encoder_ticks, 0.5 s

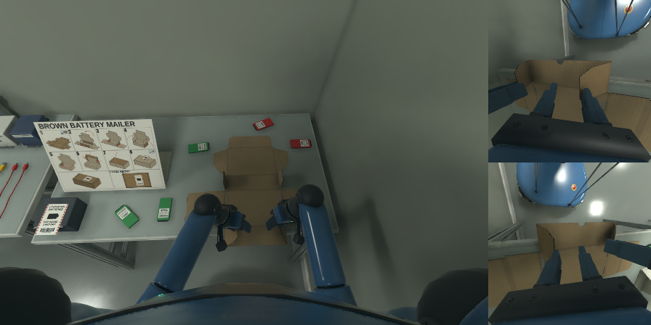R joints -7 -10 110 19 -98 -4, 360 -106 90, -3 33 -94, -24 92 32, 35. L joints -23 -10 106 21 -84 11, 355 12 75, 3 -40 -92, 21 90 -38, 48. Torso joints 826. Base. Head 0 57. Camera 98 0 898, 54 0 -84, 0 -100 0
1967,1930,3295,2268,931,2003,35,1786,1933,3249,2286,1087,2176,48,826,0,0,2048,2049,2700

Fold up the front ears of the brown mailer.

1957,1982,3302,2217,854,1802,94,1760,2007,3148,2305,1142,1944,47,826,0,0,2048,2050,2700
